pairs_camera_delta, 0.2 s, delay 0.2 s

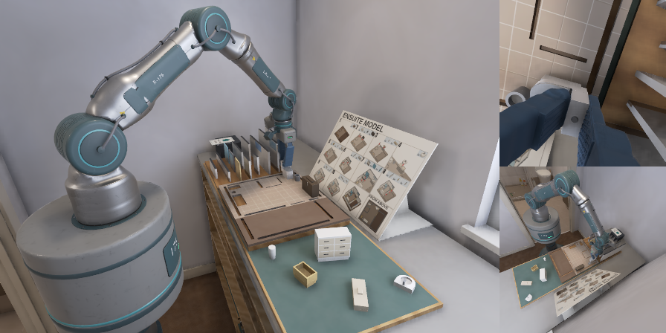R 136 -15 1175, 9 90 43, -30 -39 87, 14. Base. Camera 562, -7 -91 -41

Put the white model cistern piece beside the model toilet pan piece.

position x=+0 y=+1 z=+0 grip=+11
